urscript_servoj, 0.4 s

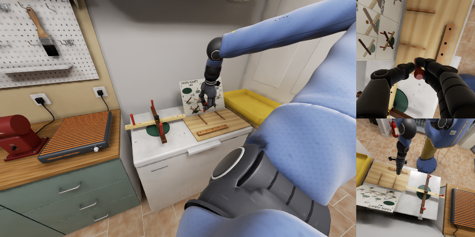R joints 24 126 -29 128 -65 7 -44, 440 -723 200, 18 -25 -95, -92 29 -25, 0, tips 0 -12 176, 15 8 177, -15 13 178. Torso joints 607. Base. Head -49 35. Camera 109 -74 589, 54 -61 -58, -75 -66 0
servoj([0.4189, 2.2042, -0.5086, 2.2274, -1.1410, 0.1249, -0.7751])
rq_move(254)
set_thumb([0.000, -0.012, 0.176])
set_index([0.015, 0.008, 0.177])
set_middle([-0.015, 0.013, 0.178])
set_torso([0.607])
set_base([0.000, 0.000, 0.0000])
set_head([-0.8477, 0.6119])

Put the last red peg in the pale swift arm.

servoj([0.2706, 2.1470, -0.3205, 2.1947, -1.1593, 0.1156, -0.8025])
rq_move(255)
set_thumb([0.000, -0.006, 0.173])
set_index([0.015, 0.004, 0.176])
set_middle([-0.015, 0.007, 0.176])
set_base([0.000, 0.000, -0.0003])
